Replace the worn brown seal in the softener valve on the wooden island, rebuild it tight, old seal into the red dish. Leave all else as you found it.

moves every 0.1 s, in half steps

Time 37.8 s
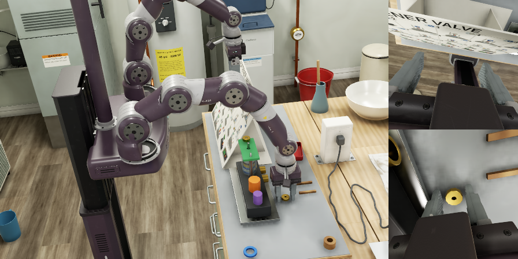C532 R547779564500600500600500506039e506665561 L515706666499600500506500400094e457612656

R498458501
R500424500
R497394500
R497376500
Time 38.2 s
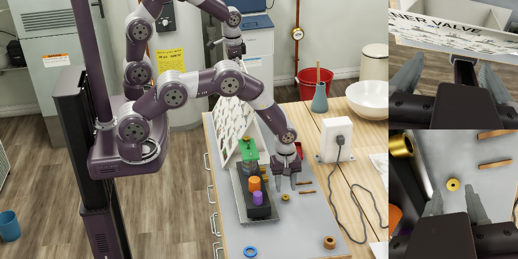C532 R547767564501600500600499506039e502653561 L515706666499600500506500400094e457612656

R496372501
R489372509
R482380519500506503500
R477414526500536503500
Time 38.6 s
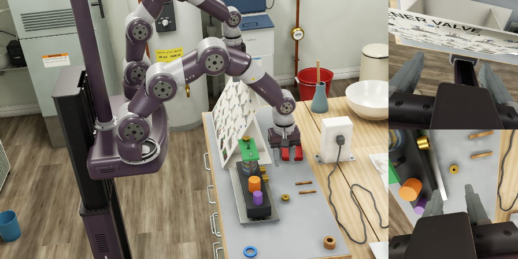C532 R546741565501600500600499505039e492635562 L515706666499600500506500400094e457612656

R477450526502570503500
R478474524502590503500
R478484524501598502500
R475488527501600502500
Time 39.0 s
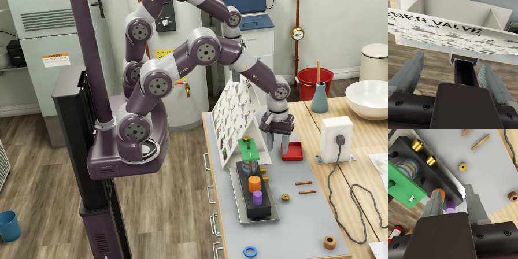C532 R542731570501600500590500456039e487630564 L515706666499600500506500400094e457612656

R474490528501602502500
R472494532501602502500
R470498533501600502500
R469498535501600502500
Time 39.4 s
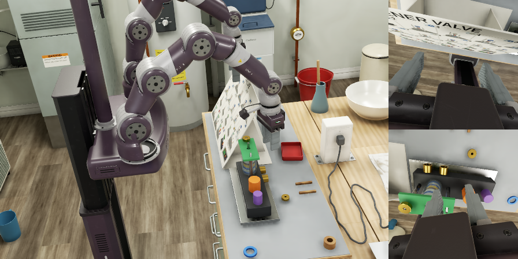C532 R536730578501600500528500404039e484627567 L515706666499600500506500400094e457612656

R469500535501602502500
R470500536503602500500
R469500535503600500500
R469500535501600502500
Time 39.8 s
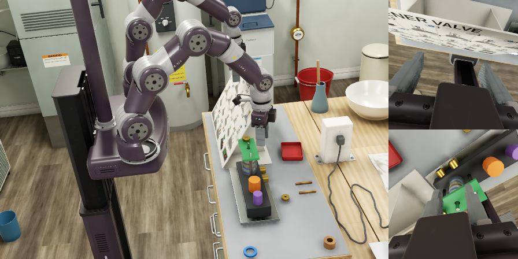C532 R531730584501600500465500406039e481626571 L515706666499600500506500400094e457612656

R469500535501602502500
R469500535501602502500
R470498533501600502500
R470500533501600502500
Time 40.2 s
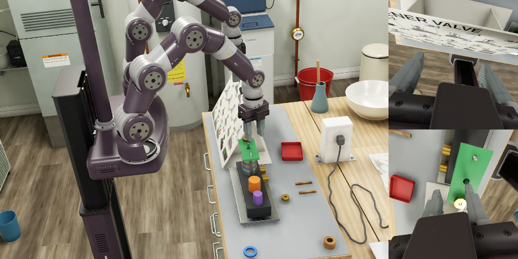C532 R525730592500600500411500454039e478625575 L515706666499600500506500400094e457612656

R470502533502598499500
R474504528502588499500
R480508520501572502500
R487518513501546502500
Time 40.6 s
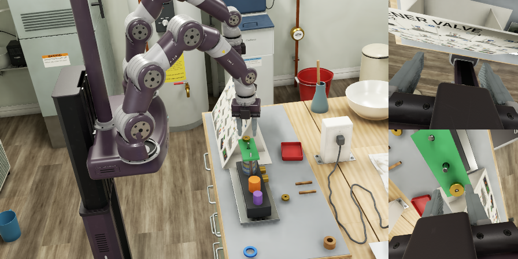C532 R520731599501600500402501519039e476624578 L515706666499600500506500400094e457612656

R492528509500520500500
R495532504
R496528501
R497516500
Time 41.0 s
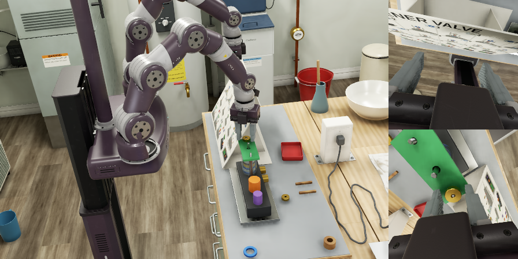C532 R519737600500600499406500534039e478628580 L515706666499600500506500400094e457612656

hold
hold
R498498497
hold
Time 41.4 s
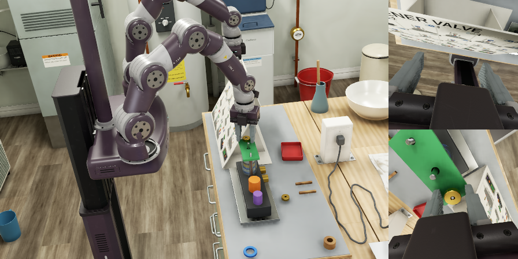C532 R519739600500600500406500533039e478628581 L515706666499600500506500400094e457612656

hold
hold
R499498498
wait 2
R499500498500500500483
hold
